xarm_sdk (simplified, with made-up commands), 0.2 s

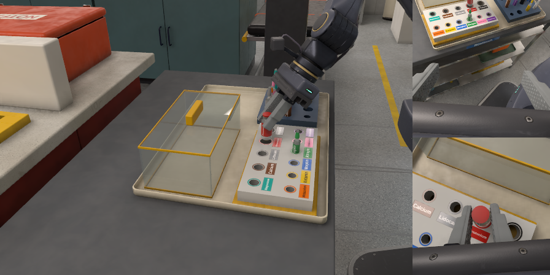R 552 -61 896, 60 6 -80, 10 -100 0, 23. L 273 218 1081, 43 -61 -66, -77 -63 7, 110. Camera 745 650 1287, -7 -86 -51, -99 11 -4
right.set_servo_cartesian([552.3, -61.4, 896.0, 179.9, -36.9, 5.7])
right.set_gripper_position(177)
left.set_servo_cartesian([273.3, 217.7, 1081.3, 173.5, -48.2, -45.9])
left.set_gripper_position(850)

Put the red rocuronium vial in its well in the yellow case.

right.set_servo_cartesian([552.3, -62.1, 891.3, 179.9, -36.9, 5.7])
right.set_gripper_position(147)
left.set_servo_cartesian([273.4, 217.7, 1081.3, 173.6, -48.2, -46.0])
